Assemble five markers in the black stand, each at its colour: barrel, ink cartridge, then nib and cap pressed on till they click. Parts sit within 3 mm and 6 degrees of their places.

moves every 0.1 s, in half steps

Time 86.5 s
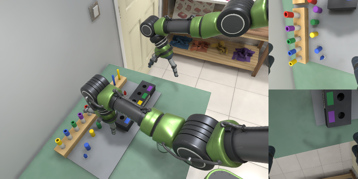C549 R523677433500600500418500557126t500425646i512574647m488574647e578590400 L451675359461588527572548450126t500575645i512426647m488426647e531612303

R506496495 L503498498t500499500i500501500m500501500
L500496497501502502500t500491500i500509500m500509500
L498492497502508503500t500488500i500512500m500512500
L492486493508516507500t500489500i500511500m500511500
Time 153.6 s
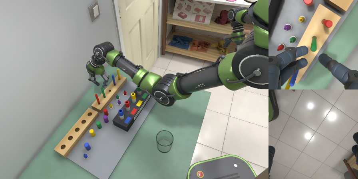C549 R640714502500600500479500598126t500425646i512574647m488574647e658626441 L439695430503600499401503511017t500518645i512483647m488483647e522651376

L502512499
L502528499
L504538498
L504536498t500496500i500505500m500504500
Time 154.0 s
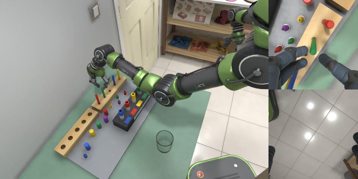C549 R640714502500600500479500598126t500425646i512574647m488574647e658626441 L439700430503600500401503511017t500518646i512483647m488483647e523652376

L504526498t500495500m500505500
Lt500495500i500505500m500505500
L501506497t500495500i500506500m500505500
Lt500495500i500506500m500505500
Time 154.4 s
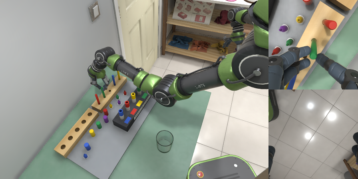C549 R640714502500600500479500598126t500425646i512574647m488574647e658626441 L439703430503600499401503511006t500512646i512488647m488489647e523652376

Lt500500499i500501500m500505500
L504496498t500501500i500500499m500505500
L504486498t500497499i500504498m500501499
L504468498t500493498i500507498m500502499
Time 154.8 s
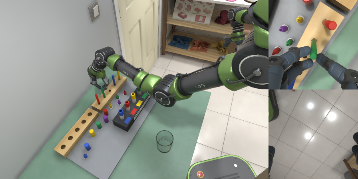C549 R640714502500600500479500598126t500425646i512574647m488574647e658626441 L439702430503600499401503511004t500512646i512488647m488494646e523652376

L504442498
L511418499
L533402499
L561398501499500498500
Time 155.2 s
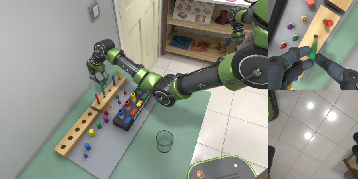C549 R640714502500600500479500598126t500425646i512574647m488574647e658626441 L441690430503600500401503511002t500510645i512488648m488495646e523652376

L590406502496500497500
L610420501
L623436501496500497500
L632450501496500497500
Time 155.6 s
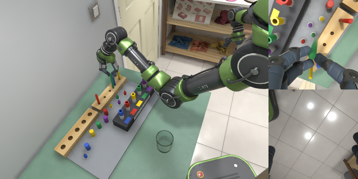C549 R640714502500600500479500598126t500425646i512574647m488574647e658626441 L458677431504600498401504511002t500510645i512488648m488495646e530656376

L638462503496500496500
L638472503
L631482502496500496500
L616492500
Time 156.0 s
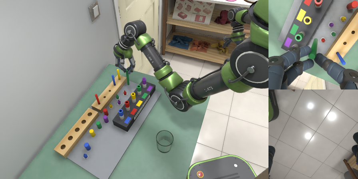C549 R640714502500600500479500598126t500425646i512574647m488574647e658626441 L479673432505600496401505511002t500510645i512488648m488495646e540661375

L591500499
L566504498
L539502498
L520502499
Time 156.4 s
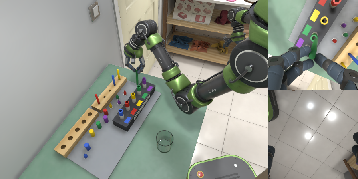C549 R641714502500600500479500598126t500425646i512574647m488574647e658626441 L489674432506600496401506511002t500510645i512488648m488495646e546664373

L506500499499500498500
hold
L502498499
hold
hold
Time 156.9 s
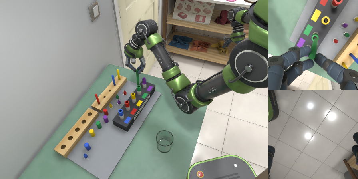C549 R641714502500600500479500598126t500425646i512574647m488574647e658626441 L490674432506600495401507511002t500510645i512488648m488495646e546664373

hold
L504498498
Lt500497499i500508497
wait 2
L501500497
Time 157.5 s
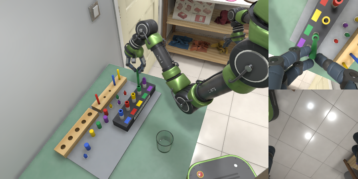C549 R641714502500600500479500598126t500425646i512574647m488574647e658626441 L490674432506600495401507511002t500510645i512488648m488495646e546664373

L503504496499500498500
L503510496498500496500
L503512496
L501512497
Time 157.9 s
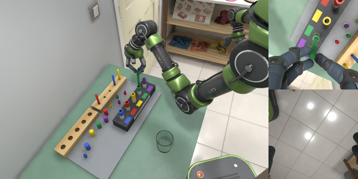C549 R641714502500600500479500598126t500425646i512574647m488574647e658626441 L490675432508600494401508511002t500510645i512488648m488495646e546664373

L501512497
L501512497
L502512499
L502512499
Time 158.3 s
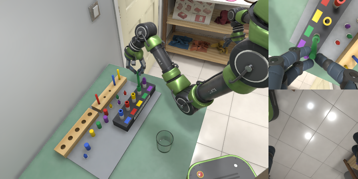C549 R641714502500600500479500598126t500425646i512574647m488574647e658626441 L490677432508599494401509510002t500510645i512488648m488495646e547664372

L502510499
hold
L503502496
hold
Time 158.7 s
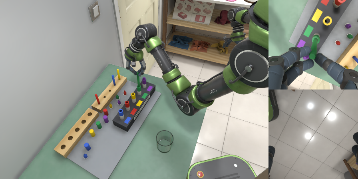C549 R640714502500600500479500598126t500425646i512574647m488574647e658626441 L490679432508600494401509511002t500510645i512488648m488495646e547665372

hold
hold
L502520499
L502542499
L502568499
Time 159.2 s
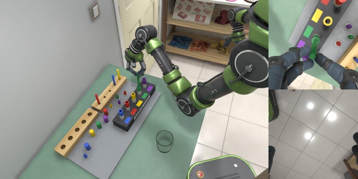C549 R641714502500600500479500598126t500425646i512574647m488574647e658626441 L490682432508600494401509510002t500510645i512488648m488495646e548665371

L502580499
L501584497
L503578496500500500500t500497499i500506497
L501560497t500499500i500502499
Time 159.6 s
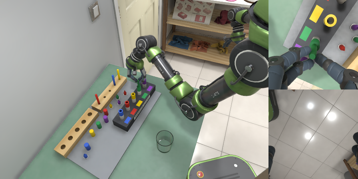C549 R641714502500600500479500598126t500425646i512574647m488574647e658626441 L490695432508599494401509510002t500510645i512488648m488495646e551667367

L502542499t500501500i500499500m500499500
L502524499t500502500i500498500m500497500
Lt500504500i500497500m500496500
Lt500505500i500496500m500495500
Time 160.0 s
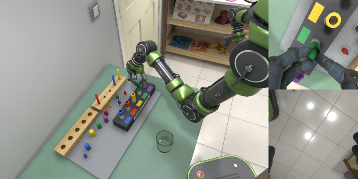C549 R641714502500600500479500598126t500425646i512574647m488574647e658626441 L490700432508599494401509510006t500513646i512486648m488493646e552668366

Lt500506500i500495500m500491501
Li500497499m500492501
Lm500493501
hold
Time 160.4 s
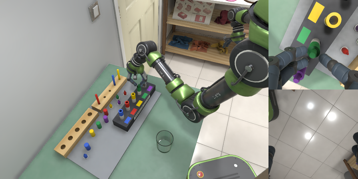C549 R641714502500600500479500598126t500425646i512574647m488574647e658626441 L490701432508599494401509510018t500518646i512482647m488484647e552668366

L501490497
L501476497
L488464512501500502500
L469456536504500503500
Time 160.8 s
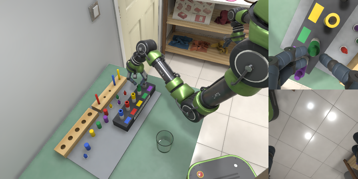C549 R641714502500600500479500598126t500425646i512574647m488574647e658626441 L490698432508599494401509511019t500519646i512482647m488482647e551668366

L443458562504500504500t500499500i500501500m500501500
L423470583504500504500
L409482596504500504500
L402492604504500504500
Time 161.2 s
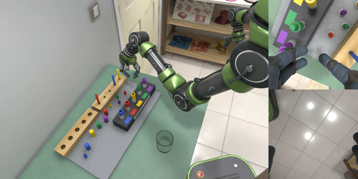C549 R641714502500600500479500598126t500425646i512574647m488574647e658626441 L479693444506600496401507511018t500518646i512483647m488483647e542661377

L405500601505500506500
L410506594507500505500
L427510578
L444510559
